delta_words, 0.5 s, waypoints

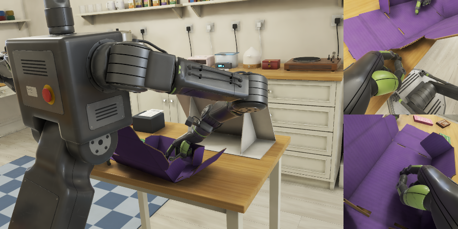R -12 525 1074, -18 94 -28, -76 5 65, 0, tips 33 78 94, 29 110 121, 5 40 64, -10 37 58, -22 37 54. L -343 512 1125, 8 67 -74, -88 -30 -37, 0, tips 33 -78 94, 29 -110 122, 5 -40 64, -10 -38 59, -22 -37 54. Base. Camera 1335, -2 29 96, 100 8 0

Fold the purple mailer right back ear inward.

R right 2 down 7 near 1 tipnear 1 tipright 2t501500500i493495501m500500500r500500500l500500500 L right 30 away 9 tipaway 2 cw 4 tipright 9t500500500i500501500m500500500r500500500l500500501
